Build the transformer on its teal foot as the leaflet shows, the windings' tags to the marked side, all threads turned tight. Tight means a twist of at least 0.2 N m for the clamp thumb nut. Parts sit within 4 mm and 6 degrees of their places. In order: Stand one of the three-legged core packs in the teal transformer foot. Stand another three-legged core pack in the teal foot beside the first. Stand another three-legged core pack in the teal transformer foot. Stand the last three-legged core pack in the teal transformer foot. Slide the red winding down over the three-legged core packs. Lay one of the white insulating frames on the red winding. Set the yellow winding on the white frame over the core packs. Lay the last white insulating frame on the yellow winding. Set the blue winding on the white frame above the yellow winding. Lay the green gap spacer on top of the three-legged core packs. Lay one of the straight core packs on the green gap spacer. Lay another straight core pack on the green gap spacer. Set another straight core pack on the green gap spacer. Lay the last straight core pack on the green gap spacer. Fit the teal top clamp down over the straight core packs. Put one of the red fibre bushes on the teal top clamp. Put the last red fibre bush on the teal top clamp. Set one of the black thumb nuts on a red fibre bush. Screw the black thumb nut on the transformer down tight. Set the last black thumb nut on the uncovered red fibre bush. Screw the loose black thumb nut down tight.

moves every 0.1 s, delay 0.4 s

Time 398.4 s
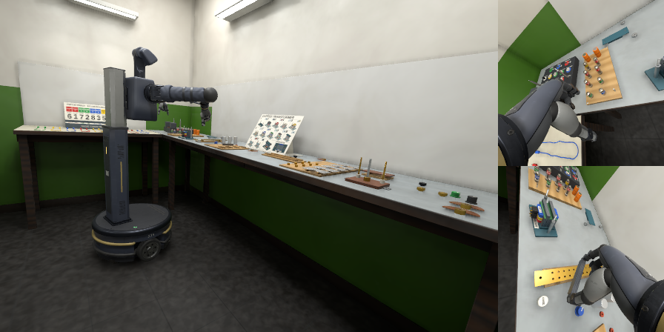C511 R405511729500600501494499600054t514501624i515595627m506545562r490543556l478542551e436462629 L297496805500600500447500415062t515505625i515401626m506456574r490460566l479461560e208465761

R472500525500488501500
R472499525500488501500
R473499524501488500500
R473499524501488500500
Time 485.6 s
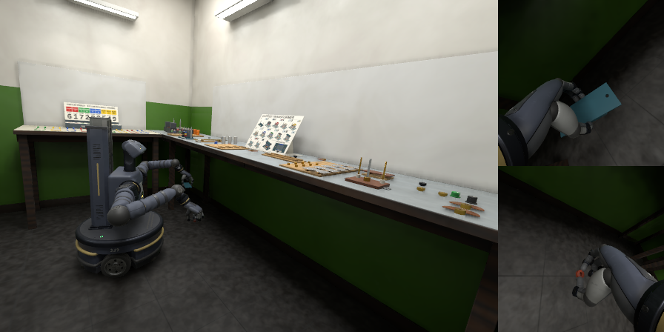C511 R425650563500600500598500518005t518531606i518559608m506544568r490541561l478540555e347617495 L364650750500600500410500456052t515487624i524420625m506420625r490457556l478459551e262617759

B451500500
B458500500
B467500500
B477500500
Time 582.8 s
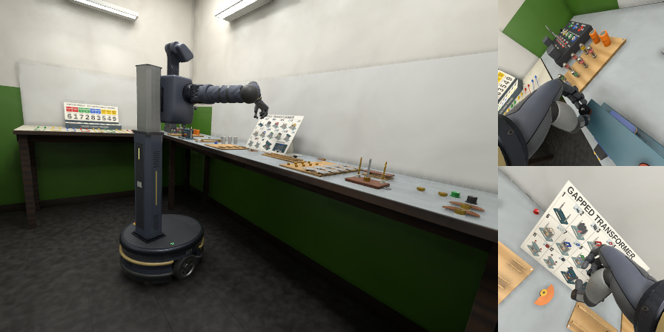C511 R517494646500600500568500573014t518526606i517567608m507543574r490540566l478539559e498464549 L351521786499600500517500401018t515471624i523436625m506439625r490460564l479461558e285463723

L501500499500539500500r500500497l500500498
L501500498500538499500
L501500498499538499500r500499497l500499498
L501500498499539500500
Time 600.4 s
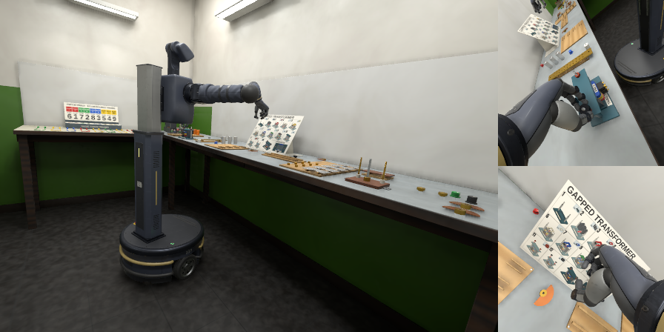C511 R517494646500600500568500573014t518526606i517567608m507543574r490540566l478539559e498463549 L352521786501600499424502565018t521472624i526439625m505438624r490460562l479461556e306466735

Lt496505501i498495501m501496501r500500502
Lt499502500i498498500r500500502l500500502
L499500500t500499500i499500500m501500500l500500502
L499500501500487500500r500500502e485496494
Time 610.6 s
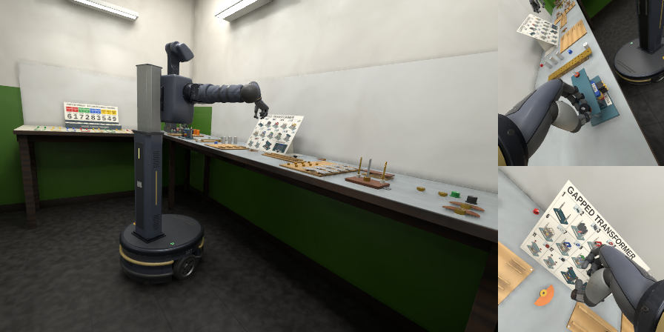C511 R518494647500600500568500573014t518526606i517567608m507543574r490540566l478539559e497463549 L352521787501600500424501565014t521469623i523437625m505444624r490459557l478459551e306465735

Lt495490497i498507498m501503499
Lt501500500i499500500m500501500
Lt500501500i500498500m500498500
Lt500502500i500497500m500497500
Lt499503500i500496500m500495500
Lt497508500i500492500m500487500r500501502l500501502
Lt496510500i500491500m501482500r500501504l501502505
Lt496507500m502485500r500503505l500501504
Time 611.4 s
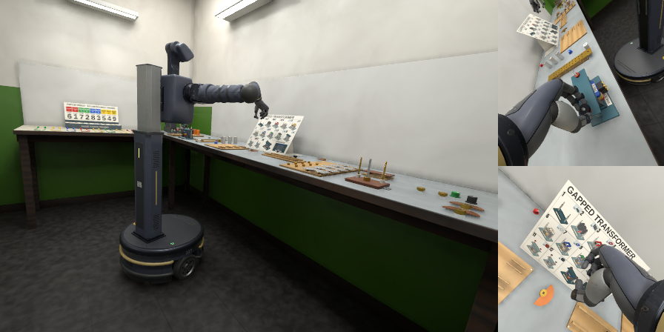C511 R517494647500600500568500573014t518526606i517567608m507543574r490540566l478539559e497463549 L352521787501600499424501565018t522472624i524436625m504442624r490458556l478458551e306465735

Lt497503501m502494501r500501506
Lt498501501m501500501l500500502
Lr500499503
Lt499500500r500500502
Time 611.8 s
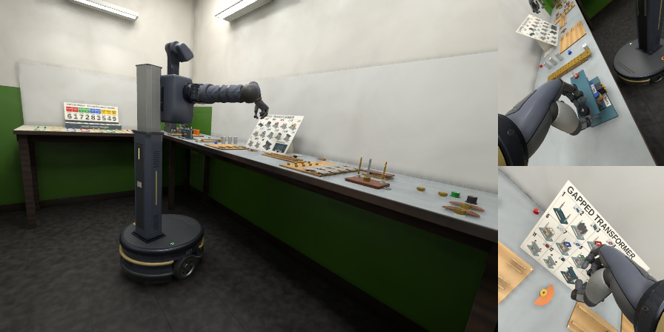C511 R517494646500600500568500573014t518526606i517567608m507543574r490540566l478539559e498463549 L351521786501600499424501565041t518481624i524426625m505424624r490459560l478460555e306465734

Lr500500502l500500502
hold
hold
Ll501500501
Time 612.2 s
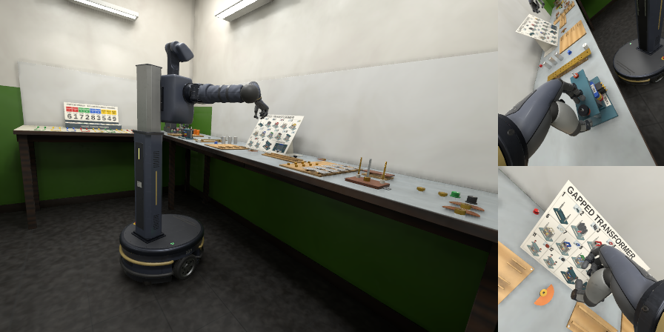C511 R517494646500600500568500573014t518526606i517567608m507543574r490540566l478539559e497463549 L352521786500600499424501565043t516482625i524425625m506424625r490460565l478460557e306465734

Rt500498505i500505507m499500505
Rt500487515i501517516m498506525
Rt501473517i504530516m499531545 Ll500501501
Rt498467511i504530508m496556543
Rt498475503i505517502m500548525
Rt497487499i504508499m504535506
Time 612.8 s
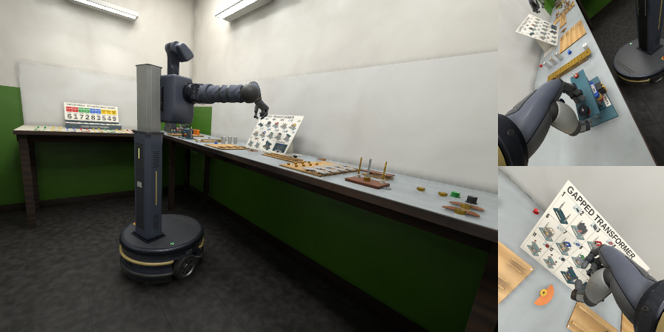C511 R517494646500600500568500573021t518523613i517574617m507543583r490540566l478539559e497463549 L352521786500600499424501565042t515482625i524425625m506424625r490460566l479460559e306465734

Ri503503499m503515499
Rt499498499m502508499
R500498500
R500493499
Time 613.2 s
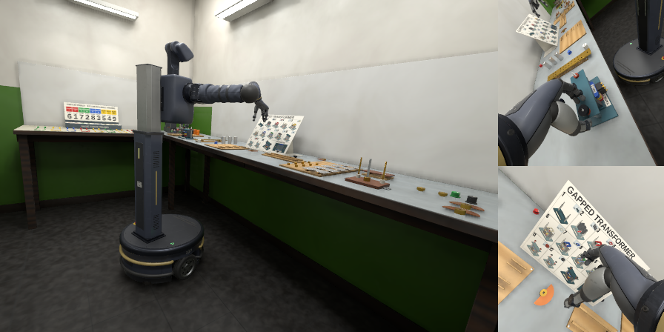C511 R517494646500600500568500573096t516490624i523604625m505598626r490540566l478539559e498463549 L352521786500600499424501565042t515482625i524425625m506424625r490460566l479461559e306465734

R504486498500501500500 L500498500
R515480491500503500500 L500493500
R527478484500506500500t500511502i500497500m500495500 L500484500
R541484475500508500500t500518502i500490500m500488500 L500471500e499486498
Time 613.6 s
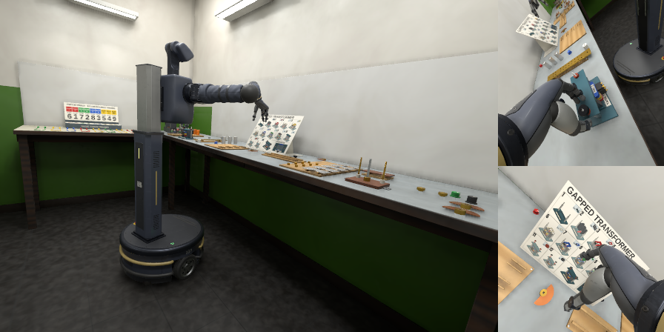C511 R517492646500600500568500573096t515488623i524602625m506606625r490540566l478539559e498463549 L352521786500600499424501565042t515482625i524425625m506424625r490460566l479461559e306465734

R551491469500510500500m500488500 L500460499500497500500
R555497466500511499500t500512500m500488500 L501456495500491500500
R555499466500512499500t500511500i500493499m500488500 L502460491500485500500
R555499467501512499500t500513500i500489500m500488500 L501472487500477500500
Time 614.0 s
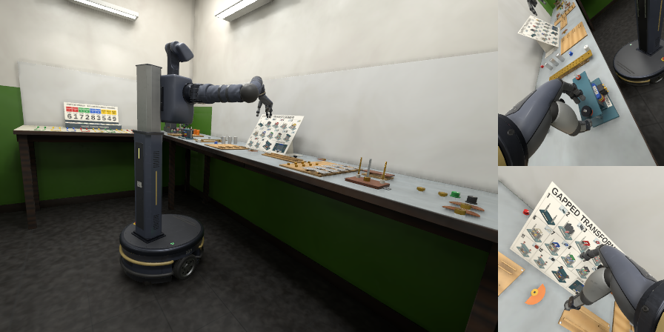C511 R531484638500600500575500566081t515500625i524594627m506598625r490540566l478539559e497463548 L351512786501600499424501565042t515482625i524425625m506424625r490460566l479461559e305462734

R555500467500511499500t500511500i500488500m500488500 L501484485500471500500
R555505468500511499500t500503500i500489500m500489500 L502493484500468500500
R552513470500511499500t500502500i500495500m500495500 L503498483500467500500
R544527475500509499500t500502500i500495500m500496500 L504500483500467499500
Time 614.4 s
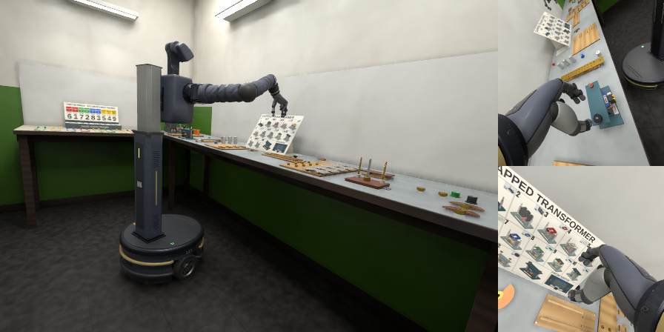C511 R555484623500600501585499552054t515515625i524584626m506583625r490540566l478539559e495463545 L352498782500600500409500542042t515482625i524425625m506424625r490460566l479461559e296457730

R532540481500507499500t500503499i500498499 L503500483499468499500
R518553490500504499500t500506499i500496499m500496499r500500497l501501498 L503500483499468500500
R507561496t500502500i500499500m500499500r499500500l501500500 L503500483500467500500
R502565500t500499500r500500501 L503500483500467500500
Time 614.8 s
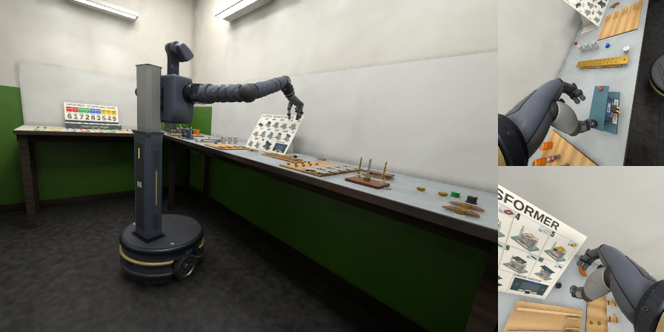C511 R575492611500600501592499540042t515519625i524576626m506575625r490540566l478539559e496463547 L353497775500600501400500495043t515482625i524425625m506424625r490460566l479461559e280460719

R500563501m500501500l500500502 L503500483500468500500
R499558501m500501500l500500501 L503500483499468500500
R499548500 L503500484499468500500
R500533500 L503500486500471500500
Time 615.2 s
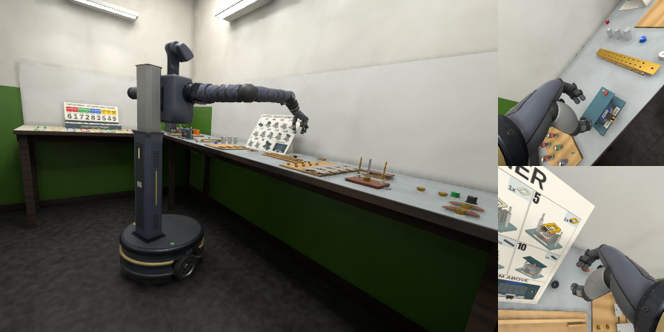C511 R578514609501600501593499538037t515522624i524574625m506573625r490540565l479539559e495464546 L354497769500600500411500455043t515482625i524425625m506424625r490460566l479461559e272463710

R500520500 L502500489500476500500
R500509501 L501500492500483499500
L500500495500490500500
L500500498499496500500
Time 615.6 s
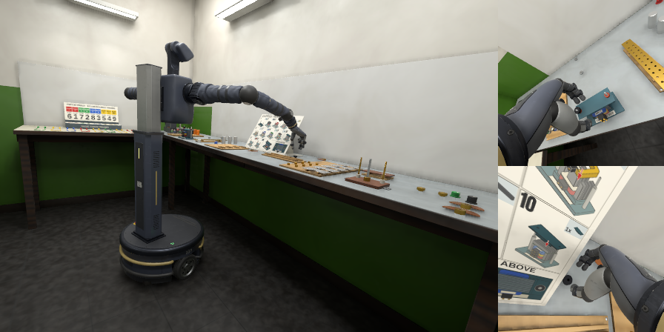C511 R578535609501600501593499538039t515520624i524574625m506574625r490540566l479539560e497466548 L356496761500600501443500418043t515482625i524425625m506424625r490460566l479461559e270464708

L501500499499499500500
L500500500
hold
hold
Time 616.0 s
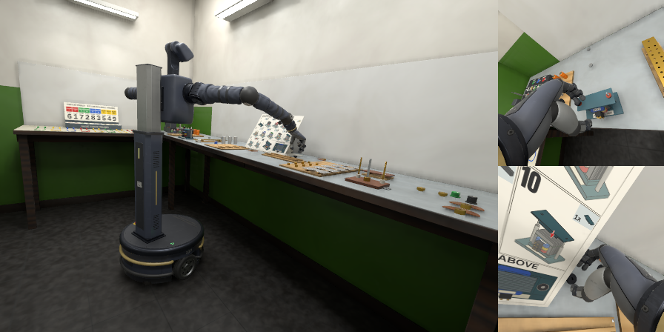C511 R578537609501600501593499538039t515520624i524574625m506574625r490540566l479539560e497466549 L356496759500600500454500411043t515482625i524425625m506424625r490460566l479461559e270464709

R499501500
R499507500
R499514499
R500518500500501500500
R499517500
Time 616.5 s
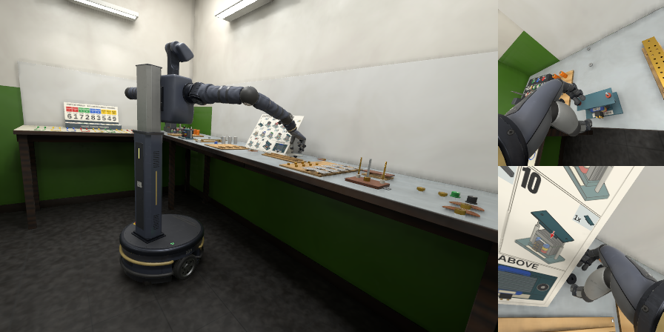C511 R578537609501600501593499538039t515520624i524574625m506574625r490540566l479539560e497466549 L356496759500600500455500411043t515482625i524425625m506424625r490460566l479461559e270464709

R499510500
hold
hold
Rt500504500i500496500m500496500
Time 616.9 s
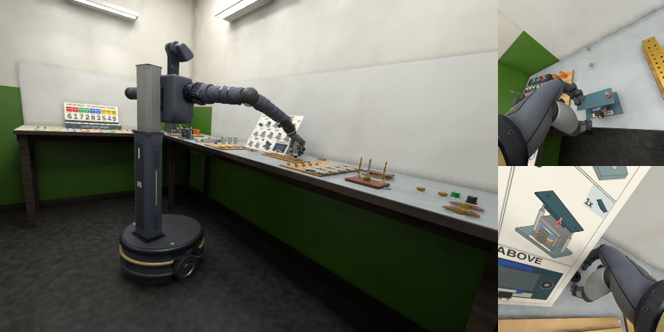C511 R578544609501600501593499537039t515520624i524574625m506574625r490540566l479539560e498468550 L356496759500600500455500411043t515482625i524425625m506424625r490460566l479461559e270464709

Rt500511500i500488500m500488500
Rt500511500i500488500m500488500
Rt500505500i500495500m500499500
Rt500504499i500498499m500499499r500500499l500500499
Rt501509498i499497499m500496498r500500497l500500497
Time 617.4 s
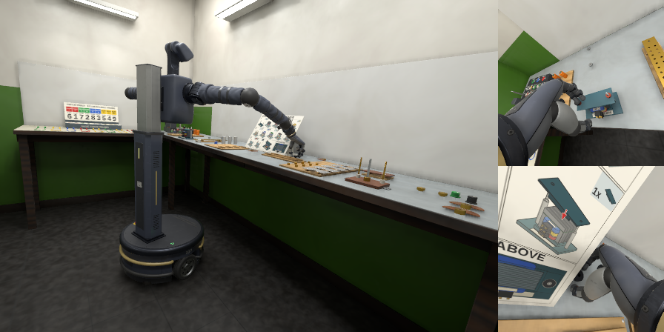C511 R578544609501600501593499537031t515524624i524570625m506569625r490540566l479539560e498468550 L356496759500600500455500411043t515482625i524425625m506424625r490460566l479461559e270464709

Rl501500497
Rt501506499m500497499r500500497
Rt501507498i499496499m500497499r500500497l501501497
Rr500500497
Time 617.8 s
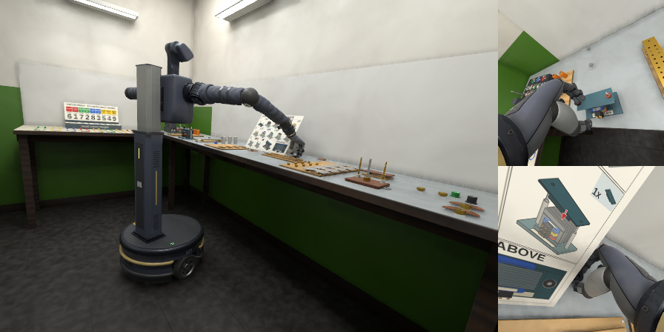C511 R578544609501600501593499537020t515530624i524564625m506564625r490540565l479539559e498468550 L356496759500600500455500411043t515482625i524425625m506424625r490460566l479461559e270464709

Rt500509498i499493499m500495499r500500497
R500499500i500493498r500500497l500500498
R500495500t500510497m500494498l500500498
R500489500t501511497r500501497l500500498
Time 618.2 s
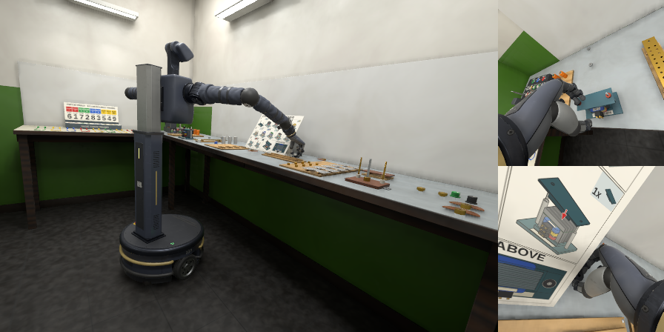C511 R578544609501600501593499537019t515530624i523564625m506564625r490540562l479540555e498468550 L356496759500600500455500411043t515482625i524425625m506424625r490460566l479461559e270464709

R500479500l500501498
R500469500
R500455500t501512497r499501499l500501499
R499444500m499495498l500501499
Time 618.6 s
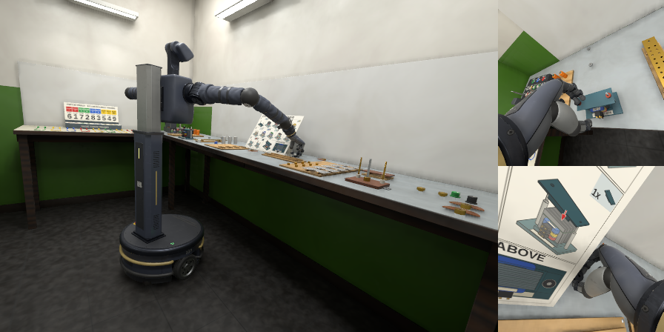C511 R578543609501600501593499537018t515530624i524563625m507563625r490540559l479540553e498467550 L356496759500600500455500411043t515482625i524425625m506424625r490460566l479461559e270464709

R499437500r499502499
R498437502
R492442509500498500500t502513496i498493498m500494498
R483449519499497500500
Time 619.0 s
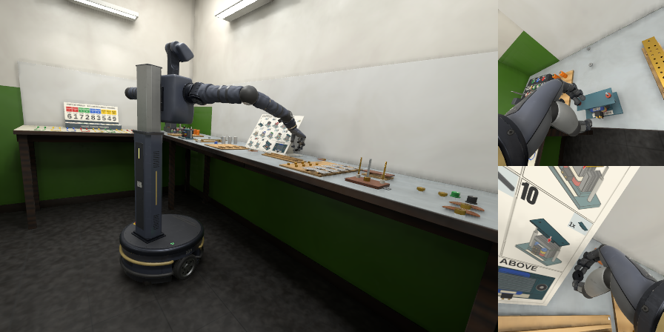C511 R578524609501600501593498537018t515530624i524563625m507563625r490541557l478541551e496464546 L356496759500600500455500411043t515482625i524425625m506424625r490460566l479461559e270464709

R472463533499495501500
R463478543500494501500
R458491547500493500500
R457497548500492500500
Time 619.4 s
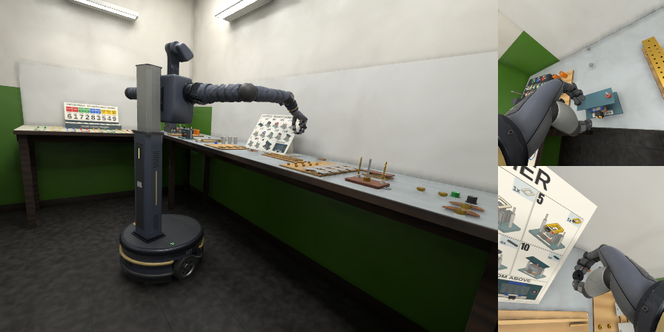C511 R575502612502600501592498538017t515530624i524563625m506563625r490543556l478542551e495463546 L356496759500600500455500411043t515482625i524425625m506424625r490460566l479461559e270464709

R457500549500492501500
R458500549500492501500
R457500549500492501500e513504526
R457500549500493500500e513503530
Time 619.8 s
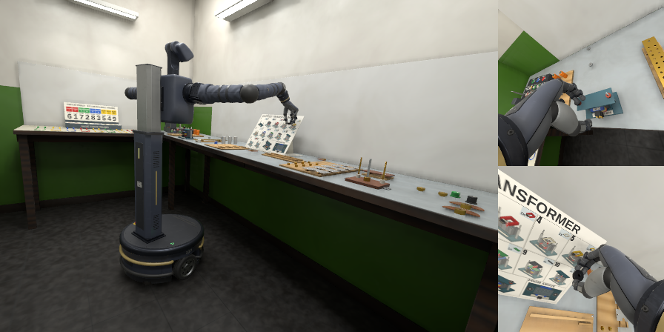C511 R557494633501600500588499548017t515530624i524563625m506563625r490543556l478542550e499464551 L356496759500600500455500411043t515482625i524425625m506424625r490460566l479461559e270464709

R457500549500493500500e513503535
R457500548500492501500
R457500548500492501500
R458500548500493501500
